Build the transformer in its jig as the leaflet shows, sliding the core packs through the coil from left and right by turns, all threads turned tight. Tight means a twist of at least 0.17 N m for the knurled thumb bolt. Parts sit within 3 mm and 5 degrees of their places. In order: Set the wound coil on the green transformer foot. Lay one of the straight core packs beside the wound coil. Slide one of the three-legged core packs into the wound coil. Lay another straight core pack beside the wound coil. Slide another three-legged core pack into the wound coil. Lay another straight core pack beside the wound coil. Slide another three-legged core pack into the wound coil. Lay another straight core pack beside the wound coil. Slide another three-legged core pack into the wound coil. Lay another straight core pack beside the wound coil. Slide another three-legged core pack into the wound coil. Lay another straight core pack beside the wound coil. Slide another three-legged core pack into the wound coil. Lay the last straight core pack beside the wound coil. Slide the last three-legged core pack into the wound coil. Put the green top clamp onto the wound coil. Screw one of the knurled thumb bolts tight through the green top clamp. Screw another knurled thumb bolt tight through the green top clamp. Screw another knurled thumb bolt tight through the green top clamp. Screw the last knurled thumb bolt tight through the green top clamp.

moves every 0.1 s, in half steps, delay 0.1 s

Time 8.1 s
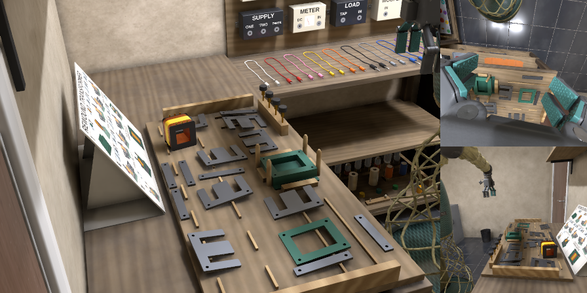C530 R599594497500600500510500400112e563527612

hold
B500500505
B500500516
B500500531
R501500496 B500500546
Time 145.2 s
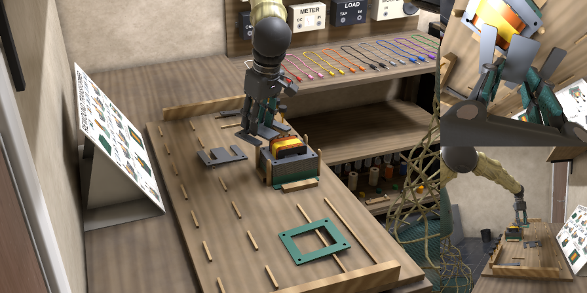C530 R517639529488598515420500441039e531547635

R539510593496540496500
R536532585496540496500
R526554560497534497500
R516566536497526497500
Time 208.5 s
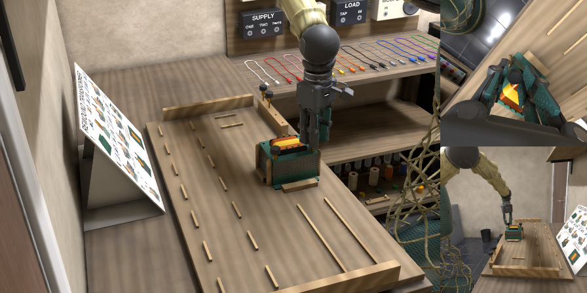C530 R549646514500600500426500433027e532542624

R473498529
R482500508
R503500479
R524500462
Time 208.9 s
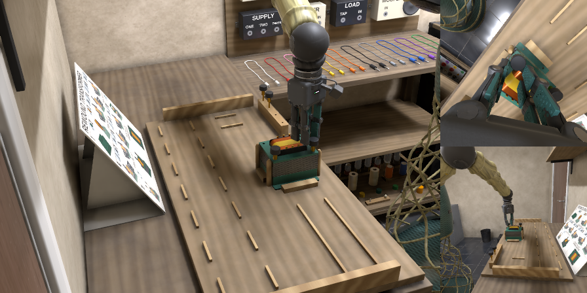C530 R545646518500600500426500433027e532543629

R535498453
R535498453e501502452
R529500472e500502473
R520500496
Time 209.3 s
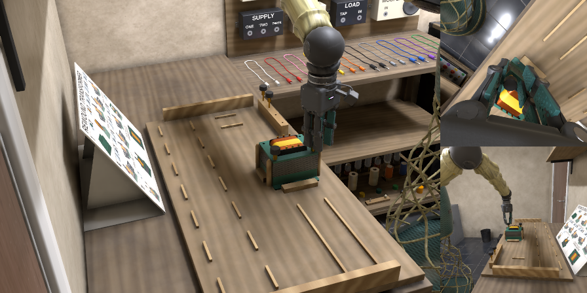C530 R552646510500600501426501433027e532542619

R501498520
R480500536
R468500547
R467500548
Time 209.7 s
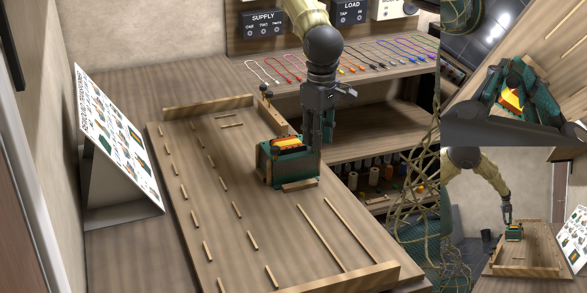C530 R549646515500600499426499433028e532543625

R472500531501502499500
R480500506
R502500480
R524500462
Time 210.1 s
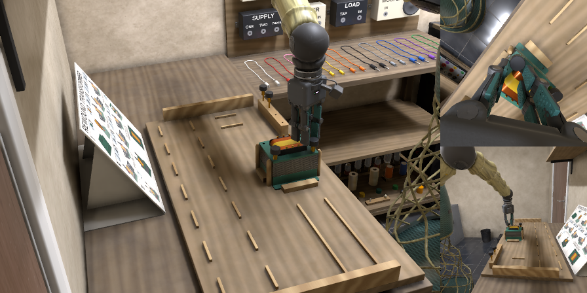C530 R545646518501600500425500434028e532544629

R534500455
R535500453
R529500472
R520500496
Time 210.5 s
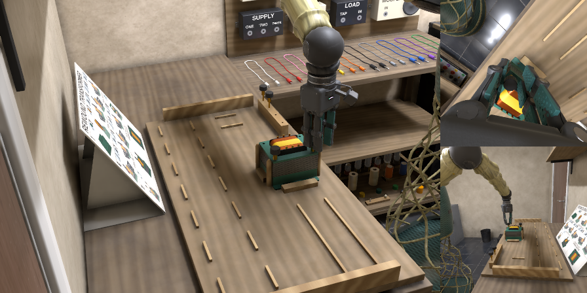C530 R552646510501600501425501433027e532542620

R501500520
R480500536
R468500547
R467500548
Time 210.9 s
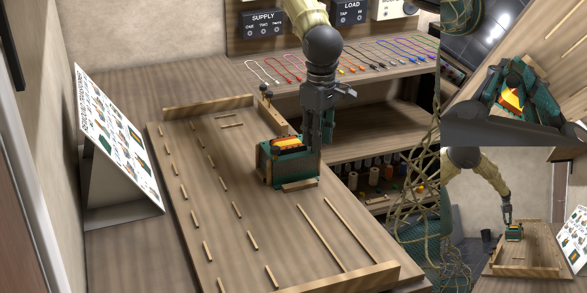C530 R550646513500600499426500433028e532542622

R472500531
R482500505
R502500480
R525500464
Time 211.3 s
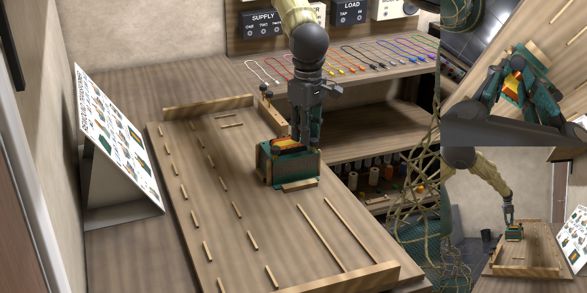C530 R545646517501600500425500433028e532543627

R534500455
R536500452e501500452
R530500471
R520500496
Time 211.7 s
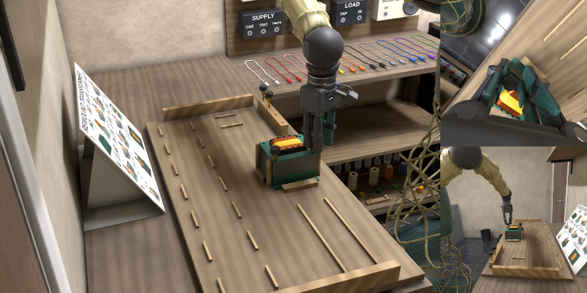C530 R552646510501600501425501433027e532543620

R499498521
R479498538
R468500547
R468500547
